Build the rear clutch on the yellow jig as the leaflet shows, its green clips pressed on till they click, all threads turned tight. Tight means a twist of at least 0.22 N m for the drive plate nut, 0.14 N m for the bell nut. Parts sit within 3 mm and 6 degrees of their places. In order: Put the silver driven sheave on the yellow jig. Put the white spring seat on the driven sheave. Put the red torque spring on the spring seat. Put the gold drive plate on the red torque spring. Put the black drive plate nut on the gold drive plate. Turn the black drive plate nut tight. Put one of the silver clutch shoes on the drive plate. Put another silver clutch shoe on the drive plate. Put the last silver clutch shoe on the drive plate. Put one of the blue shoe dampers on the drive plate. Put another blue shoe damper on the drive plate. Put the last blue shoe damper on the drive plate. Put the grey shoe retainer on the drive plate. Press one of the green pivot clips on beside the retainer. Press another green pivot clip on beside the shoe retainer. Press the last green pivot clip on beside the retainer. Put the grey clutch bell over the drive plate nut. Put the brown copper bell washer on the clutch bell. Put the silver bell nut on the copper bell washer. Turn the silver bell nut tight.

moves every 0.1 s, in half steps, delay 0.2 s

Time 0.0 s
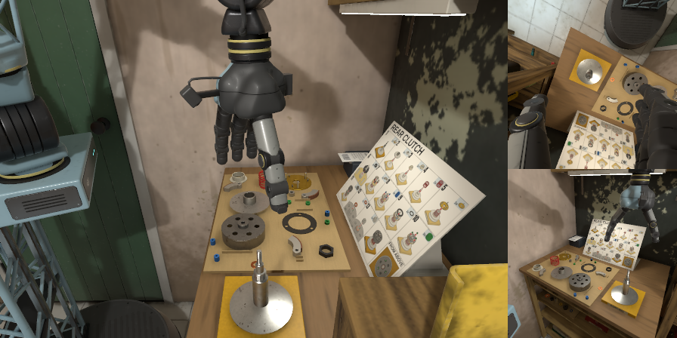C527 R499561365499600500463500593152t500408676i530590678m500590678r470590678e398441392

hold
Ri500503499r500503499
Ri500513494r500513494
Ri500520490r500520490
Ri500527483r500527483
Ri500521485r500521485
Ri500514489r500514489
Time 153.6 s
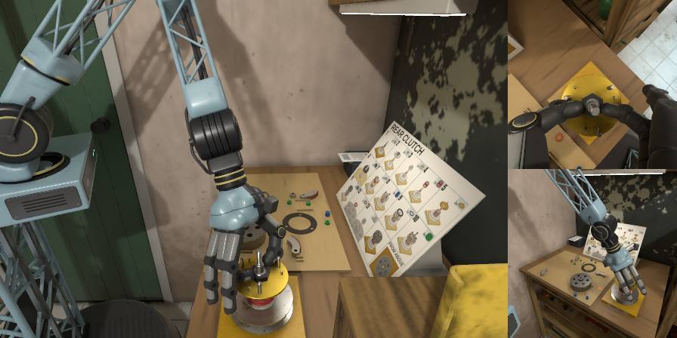C527 R500614363525591466426495433028t500473657i530595676m500524659r470594676e442465452

hold
R500500500500500500500
hold
hold
hold
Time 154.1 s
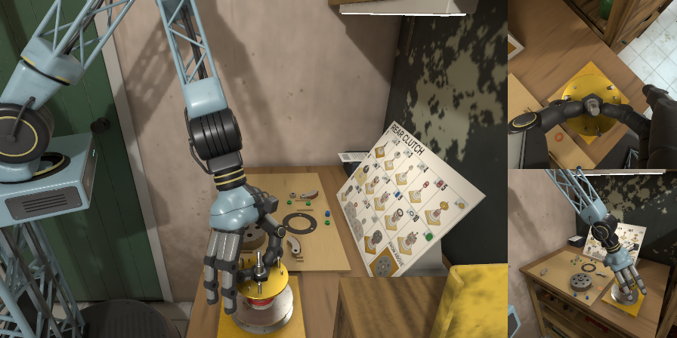C527 R500614363525591466426495432028t500473657i530595676m500524659r470594676e442465452

R500502498t500512495m500482491
R502502498t500504498m500493497
Rt500499500m500500501
R502504498500498500500m500501500
R500502498500488500500t500499500
R500500498500476500500t500498500m500501500e475462428
R497498497500470500500t500496500i500502499m500503500r500502499e476464430
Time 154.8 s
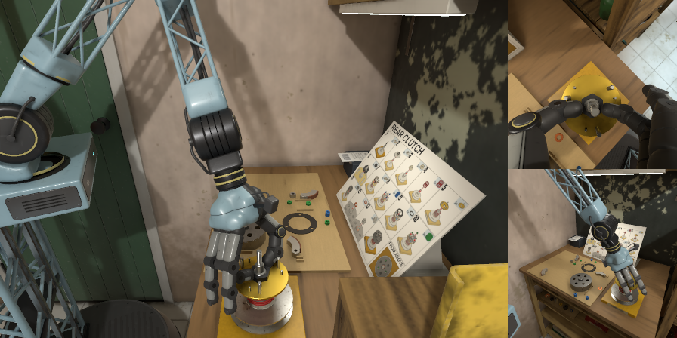C527 R500614363525591466427495432030t500472657i530595676m500525659r470594676e441463449

R498498498500470500500t500492501i500511494m500508500r500511494e486480454
R500498500500468500500t500493501i500517491m500507500r500517491e494490473
R500500498500466500500i500517490m500504500r500522487
R499500496500466500500t500499500i500515490r500517489
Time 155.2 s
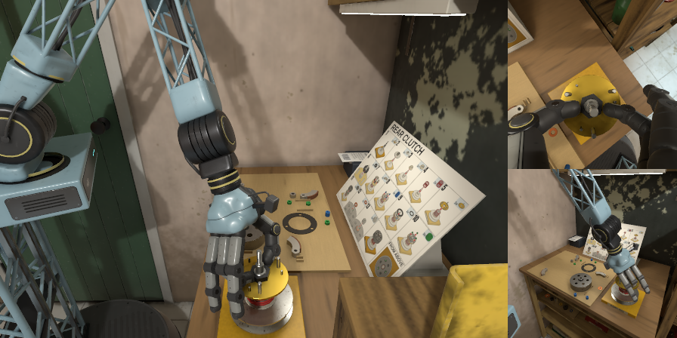C527 R500614362532591472442495418041t500466658i530601673m500530659r470600673e438458438

R500500498500466500500t500501500i500513490r500512491
R500498500500466498500i500510492m500500501r500507494
R500500500500466500500t500499500i500506495m500501501r500505496
R500502498500474500500t500502500m500497501
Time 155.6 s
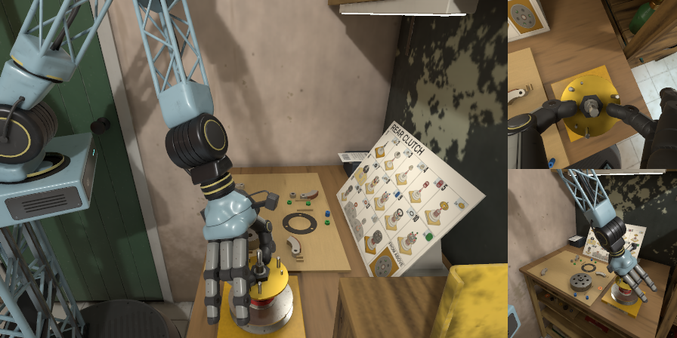C527 R500614362537591480464494407045t500464658i530620661m500532659r470621660e439458436

R500504498t500506500m500493500
Rt500509500m500490500
Rt500511500m500490500
R500502500t500500499m500499500
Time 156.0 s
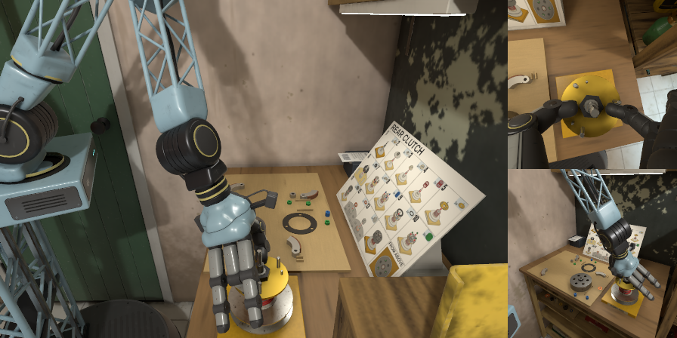C527 R500615362540590485477494403038t500467658i530624657m500528660r470625657e440459434

Rt500501498i500498502m500495497r500498501
Ri500496504r500497502
Rt500504499i500495504m500494498r500497503
Ri500498502r500496504
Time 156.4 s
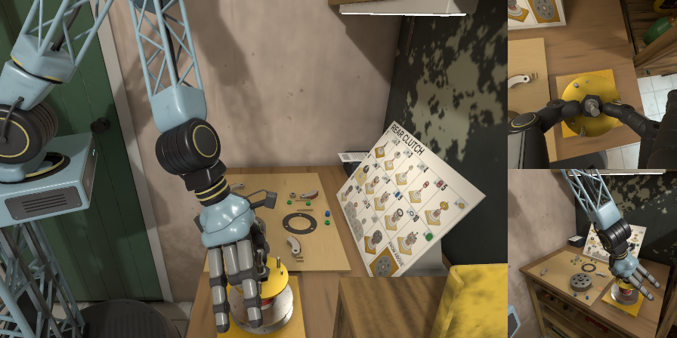C527 R500615362540590485477494403034t500469658i530624658m500526660r470623658e440459434

hold
Rr500498501
hold
hold
